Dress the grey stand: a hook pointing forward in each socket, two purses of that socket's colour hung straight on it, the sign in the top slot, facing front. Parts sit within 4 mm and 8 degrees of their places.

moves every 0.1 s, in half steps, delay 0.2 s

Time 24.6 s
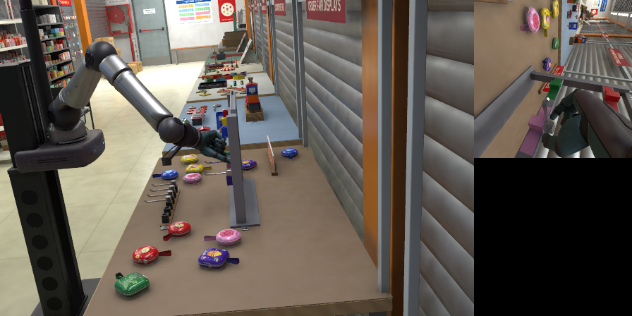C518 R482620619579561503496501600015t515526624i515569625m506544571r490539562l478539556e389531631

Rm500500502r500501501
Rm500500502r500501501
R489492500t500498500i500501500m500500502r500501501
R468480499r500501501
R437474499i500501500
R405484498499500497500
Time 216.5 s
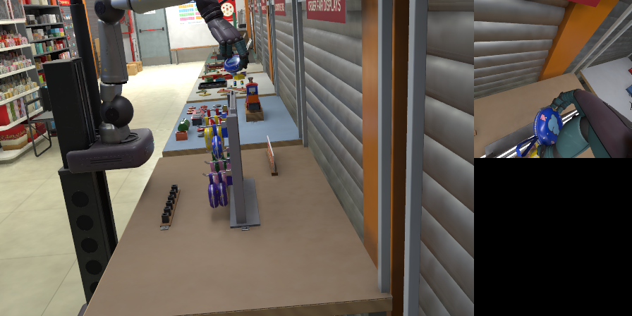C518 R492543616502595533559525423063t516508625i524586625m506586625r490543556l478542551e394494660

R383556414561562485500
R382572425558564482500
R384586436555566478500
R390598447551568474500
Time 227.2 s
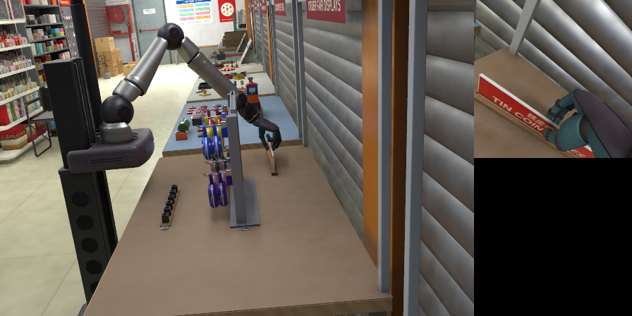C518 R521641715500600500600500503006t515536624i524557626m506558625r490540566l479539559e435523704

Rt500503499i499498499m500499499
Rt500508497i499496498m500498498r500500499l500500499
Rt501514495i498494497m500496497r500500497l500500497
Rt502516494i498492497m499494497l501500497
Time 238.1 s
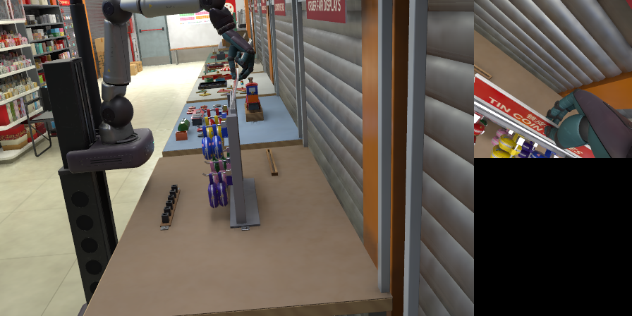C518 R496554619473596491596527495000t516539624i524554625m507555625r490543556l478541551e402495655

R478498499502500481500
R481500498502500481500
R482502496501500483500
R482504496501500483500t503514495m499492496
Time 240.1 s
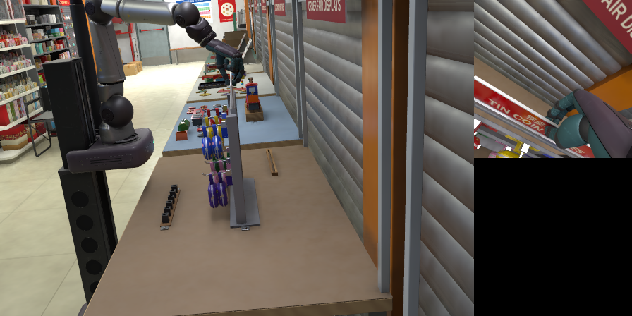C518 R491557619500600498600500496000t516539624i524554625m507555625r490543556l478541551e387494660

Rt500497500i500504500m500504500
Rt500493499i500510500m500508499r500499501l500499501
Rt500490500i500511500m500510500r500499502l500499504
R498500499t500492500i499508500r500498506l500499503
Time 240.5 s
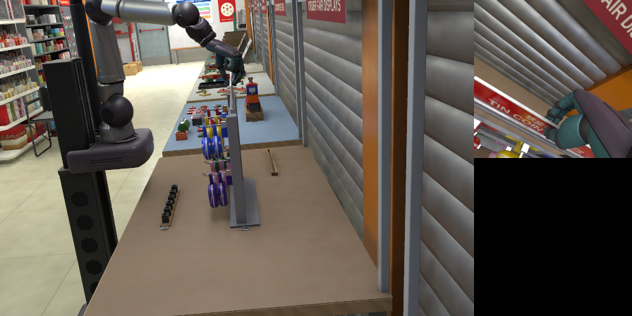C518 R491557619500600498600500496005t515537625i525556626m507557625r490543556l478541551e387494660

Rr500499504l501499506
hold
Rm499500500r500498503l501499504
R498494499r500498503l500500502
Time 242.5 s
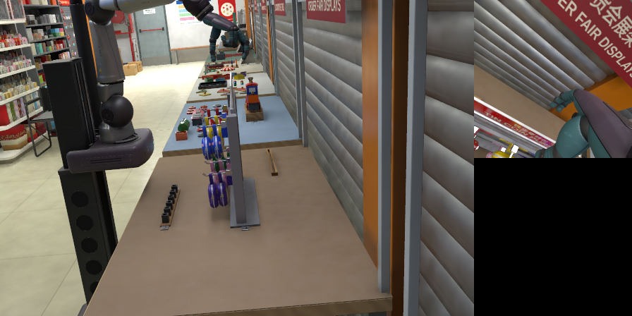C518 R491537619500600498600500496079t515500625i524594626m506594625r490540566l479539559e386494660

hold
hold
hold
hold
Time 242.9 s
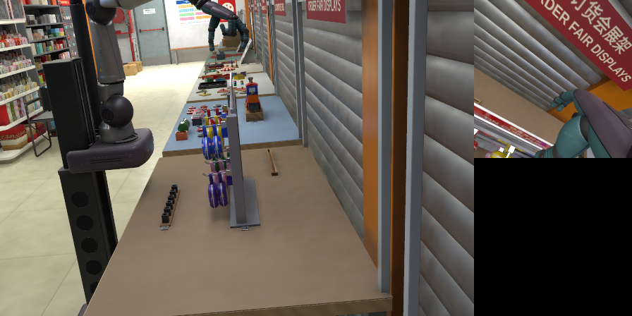C518 R491530619500600498600500496081t515499624i524594626m506595625r490540566l479539559e387494660

hold
hold
hold
hold
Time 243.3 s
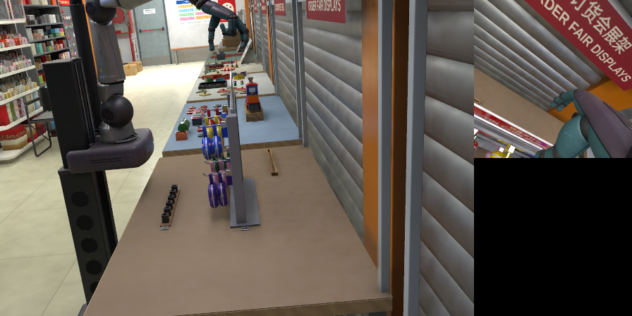C518 R491530619500600498600500496081t515499624i524594626m506595625r490540566l479539559e387494660

hold
hold
hold
hold
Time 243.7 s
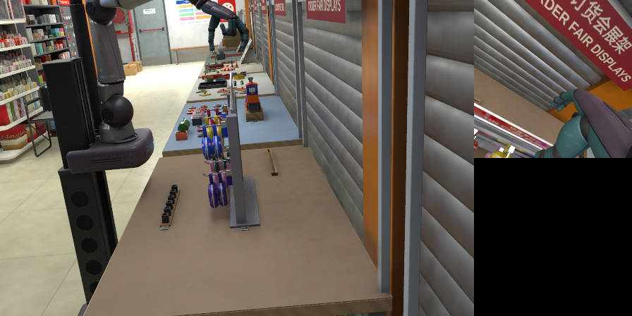C518 R491530619500600498600500496081t515499624i524594626m506595625r490540566l479539559e387494660

done
